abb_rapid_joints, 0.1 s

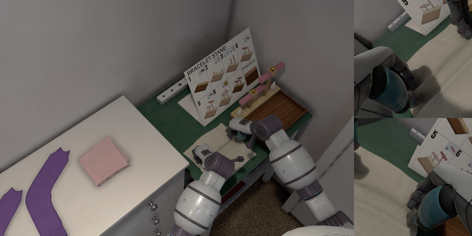R joints 34 19 -16 94 29 -70 -8, 732 -179 21, 1 0 -100, 91 42 1, 4, tips 22 52 153, 30 76 155, 5 77 155. L joints 34 12 -42 104 -7 -90 54, 642 -4 20, 0 0 -100, -98 -22 0, 17, tips 23 -48 153, 30 -85 154, 6 -86 154. Torso joints 540. Base. Camera 52 279 1364, 53 -14 -83, -26 -97 0
T_ROB_R: MoveAbsJ [33.5,19.1,-15.8,94.0,28.8,-70.5,-7.9], vmax, fine, tool0;
T_ROB_R: g_MoveTo 4.3;
T_ROB_R: Set_thumb [21.6,51.6,152.6];
T_ROB_R: Set_index [30.3,76.1,154.7];
T_ROB_R: Set_middle [5.2,76.6,155.3];
T_ROB_L: MoveAbsJ [34.4,12.4,-41.8,103.8,-6.9,-89.5,53.9], vmax, fine, tool0;
T_ROB_L: g_MoveTo 17.1;
T_ROB_L: Set_thumb [23.0,-48.1,152.9];
T_ROB_L: Set_index [29.9,-85.5,154.4];
T_ROB_L: Set_middle [5.5,-85.7,154.2];
Set_torso [539.5];
Set_base [0.0,0.0,0.0];

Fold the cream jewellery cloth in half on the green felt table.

T_ROB_R: MoveAbsJ [33.6,19.1,-15.8,93.9,28.8,-70.6,-7.9], vmax, fine, tool0;
T_ROB_R: g_MoveTo 0.0;
T_ROB_R: Set_thumb [21.6,51.7,152.5];
T_ROB_R: Set_index [30.2,69.0,154.8];
T_ROB_R: Set_middle [6.3,68.4,154.3];
T_ROB_L: MoveAbsJ [34.4,12.4,-41.8,103.7,-6.8,-89.5,53.9], vmax, fine, tool0;
T_ROB_L: g_MoveTo 17.9;
T_ROB_L: Set_thumb [22.9,-47.8,152.8];
T_ROB_L: Set_index [29.9,-86.0,154.5];
T_ROB_L: Set_middle [5.5,-85.9,154.3];
Set_base [-0.1,0.0,0.0];
